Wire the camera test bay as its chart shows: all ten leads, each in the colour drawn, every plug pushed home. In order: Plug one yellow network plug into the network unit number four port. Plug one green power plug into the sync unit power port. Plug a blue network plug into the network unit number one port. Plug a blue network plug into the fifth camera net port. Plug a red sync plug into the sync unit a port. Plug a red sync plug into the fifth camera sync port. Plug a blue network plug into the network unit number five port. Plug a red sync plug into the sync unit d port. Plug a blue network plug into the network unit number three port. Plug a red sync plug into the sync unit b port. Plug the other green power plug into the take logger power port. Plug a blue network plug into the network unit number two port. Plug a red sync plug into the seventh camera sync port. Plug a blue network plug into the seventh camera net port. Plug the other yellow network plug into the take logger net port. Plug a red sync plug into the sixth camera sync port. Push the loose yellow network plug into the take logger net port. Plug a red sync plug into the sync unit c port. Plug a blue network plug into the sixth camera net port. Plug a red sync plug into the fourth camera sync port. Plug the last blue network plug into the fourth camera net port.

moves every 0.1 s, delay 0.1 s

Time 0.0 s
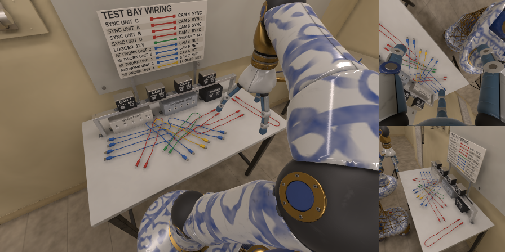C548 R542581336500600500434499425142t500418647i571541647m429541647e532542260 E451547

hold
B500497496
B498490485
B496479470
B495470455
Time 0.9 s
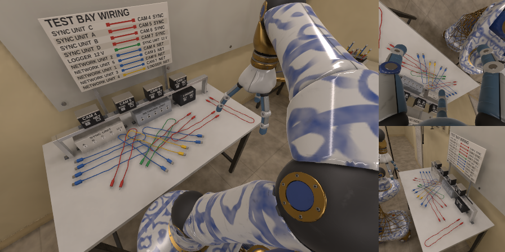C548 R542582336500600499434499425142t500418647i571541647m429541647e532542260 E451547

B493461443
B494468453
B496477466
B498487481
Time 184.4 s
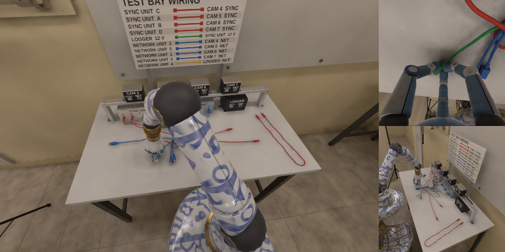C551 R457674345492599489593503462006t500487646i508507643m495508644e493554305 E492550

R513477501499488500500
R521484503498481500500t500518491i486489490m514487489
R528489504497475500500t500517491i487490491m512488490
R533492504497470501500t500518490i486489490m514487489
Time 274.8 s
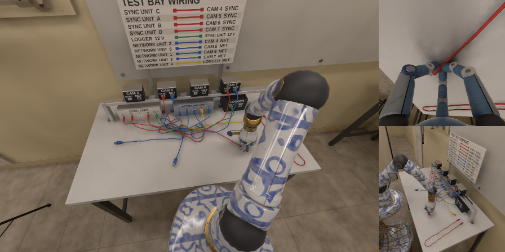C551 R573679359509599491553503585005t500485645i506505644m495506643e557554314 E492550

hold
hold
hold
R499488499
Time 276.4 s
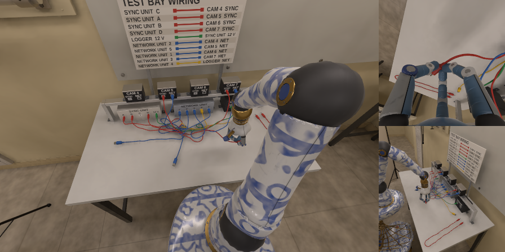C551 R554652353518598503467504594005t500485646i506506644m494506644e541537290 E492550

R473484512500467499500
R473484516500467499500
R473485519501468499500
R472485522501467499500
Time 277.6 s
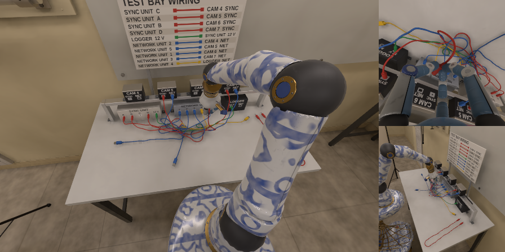C551 R521635385503597524401506490005t500485646i506506644m494506644e545542300 E492550

R485504538502486501500
R490508532501493500500
R494510526501497500500
R497508518
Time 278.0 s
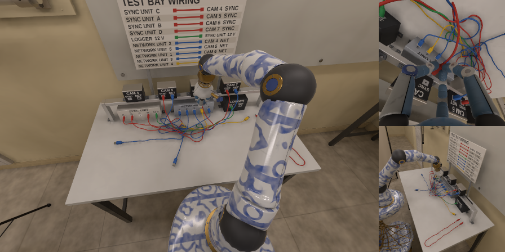C551 R515636401497597524405505468005t500485646i506506644m494506644e547551314 E492550

R499505511
R500503505t500517491i483488487m516488488
Rt500514493i487490490m512491491
hold
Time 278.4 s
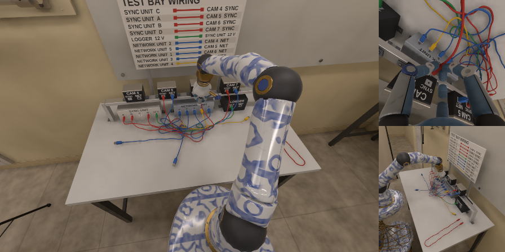C551 R514639406497597525406505467005t500485646i506506644m494506644e546555319 E492550

hold
R496497503498502500500
R492495507496503500500
R490495509495504499500
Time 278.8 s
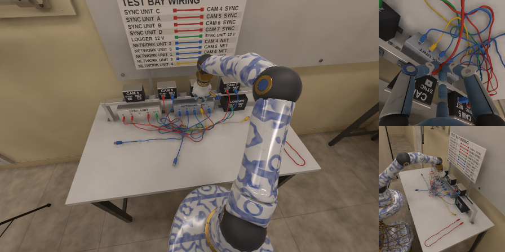C551 R513638407497597524405505469005t500484646i506506644m494506644e545557321 E492550

R492495508496504499500
R495497507
R497499506499501500500
R498501506
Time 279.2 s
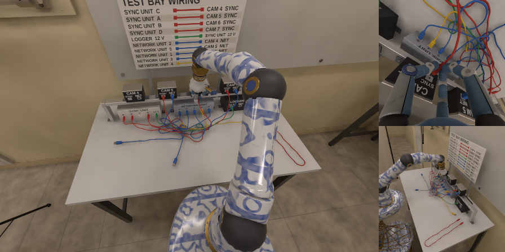C551 R510637410499598519404504473005t500484646i506506644m494506644e542560325 E492550

R497502506
R497502505
R498501504502500500500
R499498503507499501500
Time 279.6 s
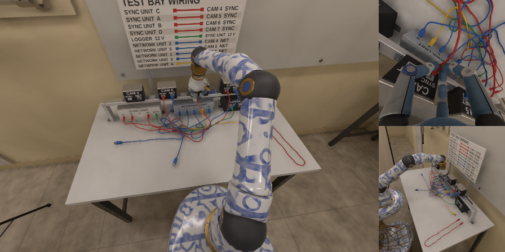C551 R509637412499598519404504473005t500484646i506505644m494506644e541562327 E492550

R499496502511498501500
R499497500509498501500i485489489m513490490
Rt500517491i483488487m515488488
R500499501t500519490i481487485m518487486
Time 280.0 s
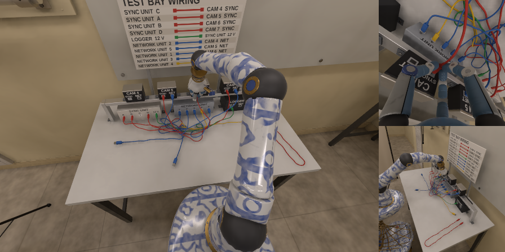C551 R509637413497595530404506471005t500484646i506506644m495506644e542558323 E492550

Rt500520489i480486484m519487485
hold
Rt500521488i478485482m520486483
R500500502t500522488m520485483
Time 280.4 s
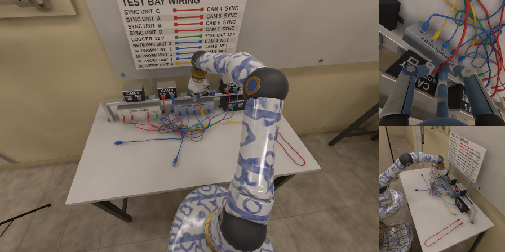C551 R509637413497595530404506471005t500485646i506505644m495506644e542558323 E492550

R500500504i477485481m521485482
R499500506
R499500507
R499501507
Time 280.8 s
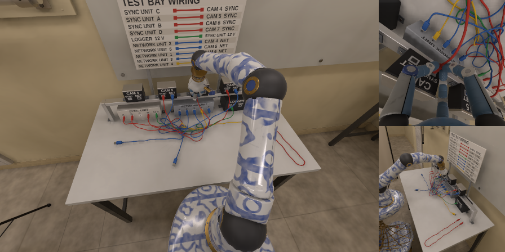C551 R509637415497595530404506471005t500485646i506506644m495506644e542559324 E492550

R499500507
R499500507
R499501508
hold
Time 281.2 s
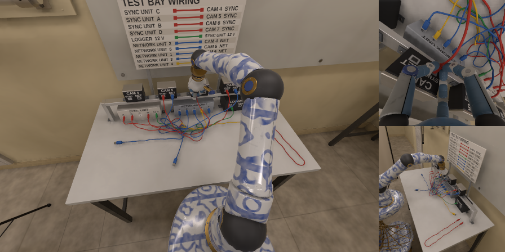C551 R509637417497596529404506471005t500485646i507506644m496506644e541560326 E492550

hold
hold
R501500501
R501500498
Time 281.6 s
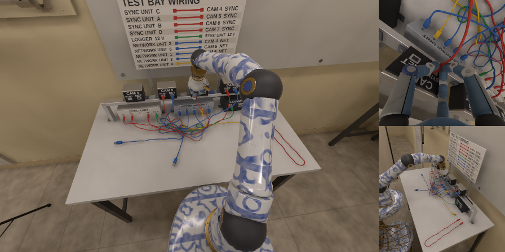C551 R509637417497595530404506471005t500486646i506506644m496506644e541560326 E492550

R501500498
R501500498
Rt500516492i483488487m515488488
hold
Rt500517491i482487486m516487487
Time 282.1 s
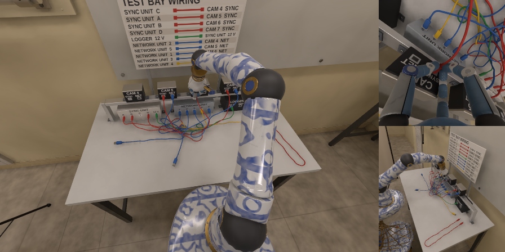C551 R509637416497595530404506471005t500485646i506506644m495506644e542559324 E492550

Rt500512494i489491492m510491492
Rt500502498i502499499m497499499
R501500499t500494501i511504502m488504502
Rt500494500i513505502m487504502
Rt500494501i514505503m489504503
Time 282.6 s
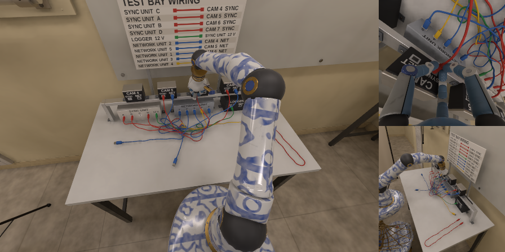C551 R509637416497595530404506471010t500483646i508507644m491507644e542559324 E492550

Rt500497500i511503501m491503502
Rt500499500i503501500m491502502
Rt500501500i499499500m491502502
R499499500i497499500m490502502
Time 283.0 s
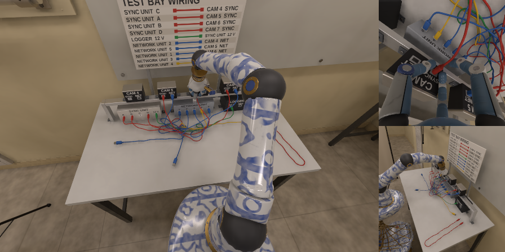C551 R509637416497595530405506471027t500478646i521512647m485510645e542559324 E492550

R500498498
R501490489m490501502
R503482479t500497500i501501500m490502502
R507478468498501500500m497501500
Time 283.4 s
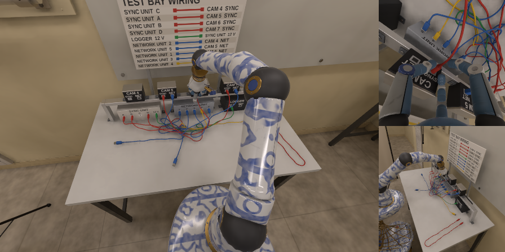C551 R509634412497595530405506471030t500479646i519511647m477512647e542557322 E492550

R510480462496502500500m503500499e508478471
R516485457492503499500m505499499
R522491452488504499500
R529499450483506499500
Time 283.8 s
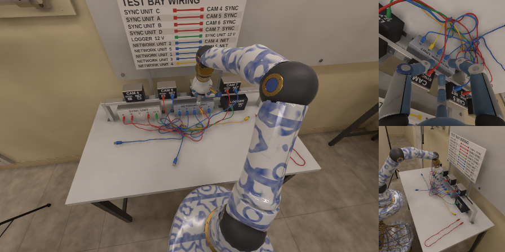C551 R514627396499597524404505474033t500476646i520512647m478512647e545548310 E492550

R535505451479508499500
R540509454476509500500
R545513457475511501500
R550516465477513502500
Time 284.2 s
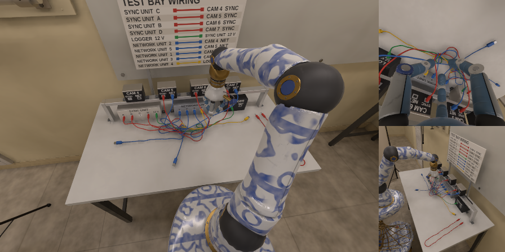C551 R529629375500600496401499485032t500476646i520512647m479512647e549544303 E492550

R554520474480514502500
R556523486485515502500
R557525497492516501500e530519512
R554525512501517499500
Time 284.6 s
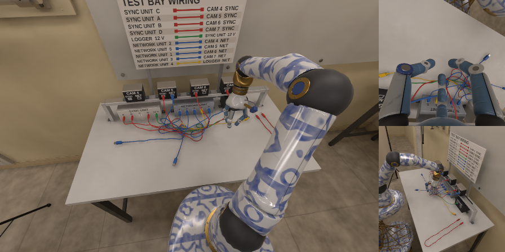C551 R551638365493596473400494506032t500476646i520512647m479512647e558549306 E492550

R550525524508516497500
R542525536514514494500
R537524544517513491500
R529521551519511489500
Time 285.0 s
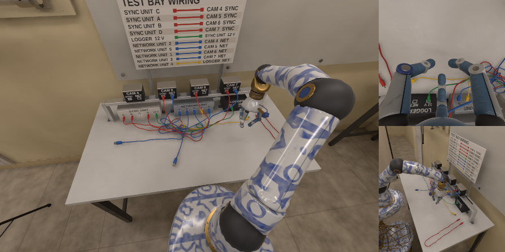C551 R572650379494599490405497530032t500476646i520512647m479512647e568557311 E492550

R523519554519510488500
R518520553517508489500
R514522548514506491500
R510522537510504493500
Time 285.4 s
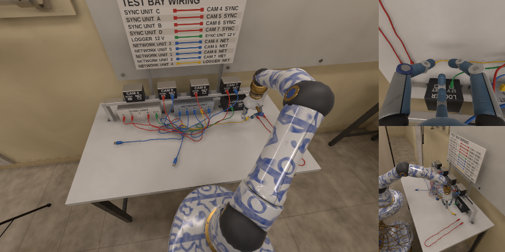C551 R582659400508599511409503541032t500476646i520512647m479512647e567565320 E492550

R506520526507503495500
R503516515505501497500
R501512507
R500506503
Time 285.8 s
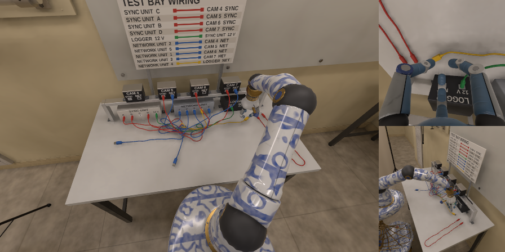C551 R584666408513598516410505543032t500476646i520512647m479512647e566570325 E492550

R500502501
hold
hold
R503509504500508500500
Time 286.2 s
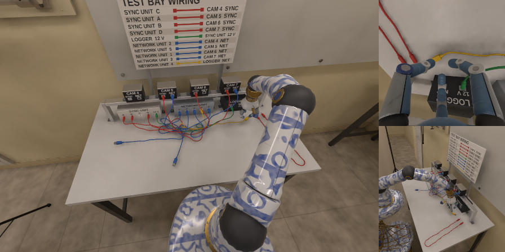C551 R584666408513598517410505543032t500476646i520512647m479512647e566570325 E492550

R506518508500516500500
R506522509501517499500
R505519507501514499500
R504515505501508499500
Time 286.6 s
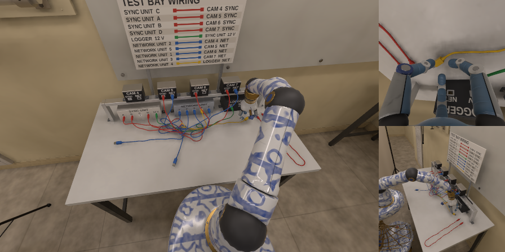C551 R587674411517598514421505562032t500476646i520512647m479512647e564577331 E492550

R503511503500503500500
R502507501500501500500
R501504501t500502500i497499500m502499500
R500503501t500505500i496497500m504498500
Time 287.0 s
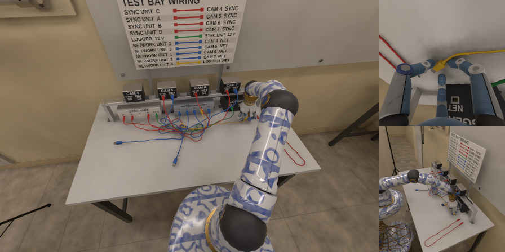C551 R587678412517598514423505564032t500476646i520512647m479512647e564580332 E492550

R500503500i496497500m504498500
R500504500t500505500i496498500m504498500
R500505500t500505500i497498501m504497500
R501505500t500502500i497498501m504497500
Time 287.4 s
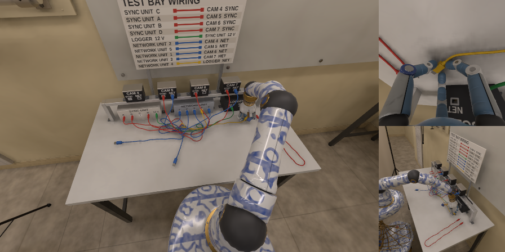C551 R587678412517597514423505564020t500481647i514508645m483510647e564581333 E492550

R501506500t500499500i500500501m505497500
Rt500505498i498498499m505497497
Rt500512495i492495495m511493493
Rt500517493i486491492m517490489
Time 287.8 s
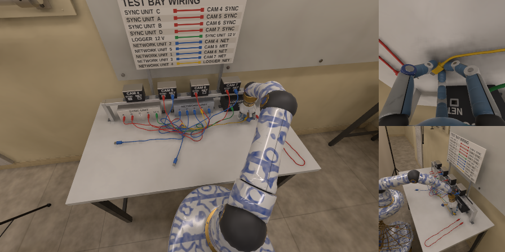C551 R587679412518597514423505564013t500482646i510507644m488508646e564581333 E492550

Rt500517492i486490491m516490489
Rm513490491
hold
hold
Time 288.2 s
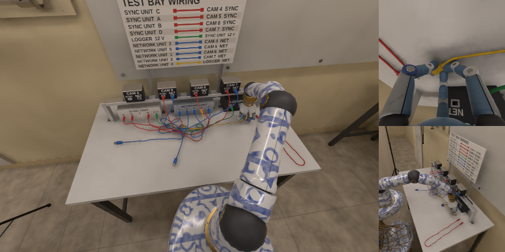C551 R587679412518597513424505564009t500483646i508507644m494508643e564581333 E492550

hold
R500503501t500520489i483487487m515487488
R500501501t500521489i481486486m517486487
hold
R500498501
R498488499
R497477496t500519490i484488488m514487489
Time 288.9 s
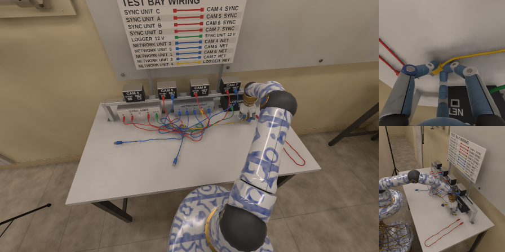C551 R587678412518597514423505564009t500484646i507507644m494508643e563580332 E492550

R498474489t500516492i488491492m510490492
R501477484500501500500e503478484
R507483479t500517492i487490491m511489491
R512487477500502499500
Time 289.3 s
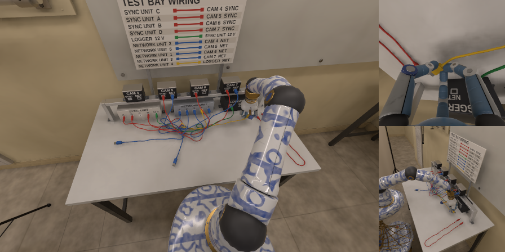C551 R587668407518597514424505565009t500484646i507507644m494508643e564570326 E492550

R516492484501502499500t500519490i485488488m514487489
R517495495501501499500t500521489i482487487m516486487
R513497508500496499500t500520490i484488488m515487489
R508498516500491499500t500516492i488490492m510489492
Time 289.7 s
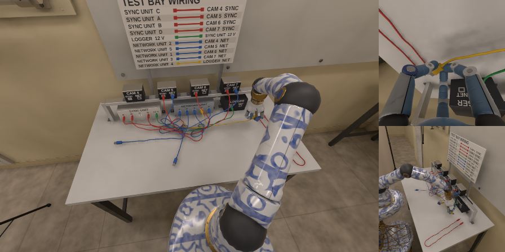C551 R592665402520597515425505566009t500484646i507507644m494508643e566567322 E492550

R501499515501484499500
R496500510501477499500t500517492i487489491m512488491
R493500506501473500500t500519490i484487488m514487489
R492501504500471500500t500521489i482486486m517486487
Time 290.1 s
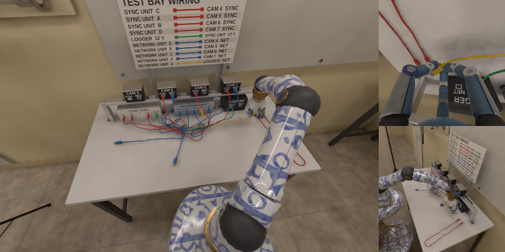C551 R593665407517597519413506549009t500484647i507508644m494508644e569570323 E492550

R493503505500471500500t500522488i481485485m518485486
R493505507500471500500
R493507510501472500500m518485485
R494508512501474500500
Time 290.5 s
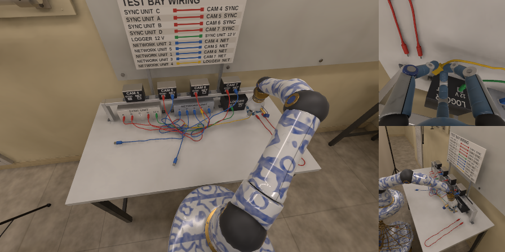C551 R590666410508597524401506509008t500484647i507508644m494508644e574573321 E492550

R495508512500477500500t500520490i484487488m515486488
R496508510500481500500t500518491i486488490m513488490
R497506507500486500500t500516492i488489492m511489492
R498503505501491500500i488489491
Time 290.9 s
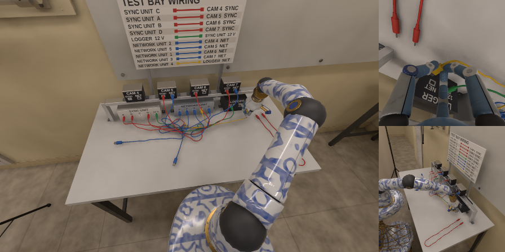C551 R587670415499597525404506473009t500484647i507508644m494508644e579582324 E492550

hold
hold
R500500500500499500500
hold
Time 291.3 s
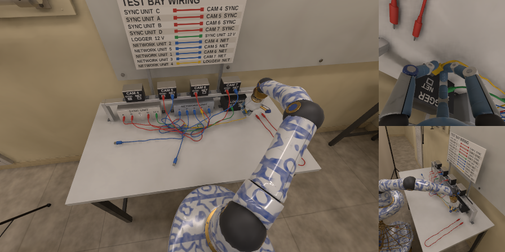C551 R587670416497597526405506468009t500484647i507508644m494508644e579583324 E492550

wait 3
R500500500
hold
hold
R496498504498499499500
R492497507496498497500
